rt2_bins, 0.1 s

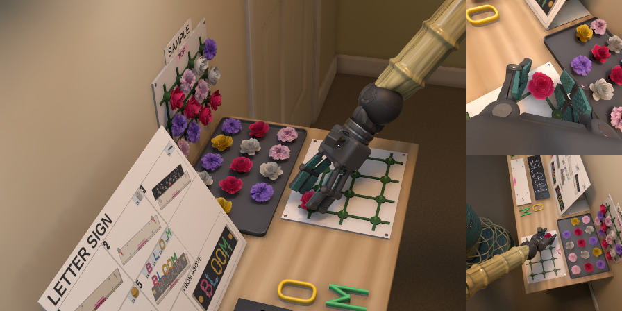R 676 11 47, 27 64 -72, 91 -41 -2, 55. Base. Camera 110 869 963, 52 -58 -62, -77 -64 -5

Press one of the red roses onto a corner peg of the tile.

0 128 128 128 128 128 128 107 128 128 128
